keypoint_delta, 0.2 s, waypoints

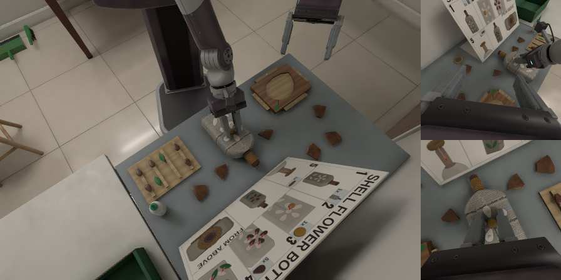R 57 609 289, 22 82 -52, -93 0 -37, 26. L 231 430 422, -18 60 -78, -92 16 35, 94. Base. Camera 675, -2 92 39, 100 2 0

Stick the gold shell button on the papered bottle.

R495484497496500500505500502 L500500500 B500500500
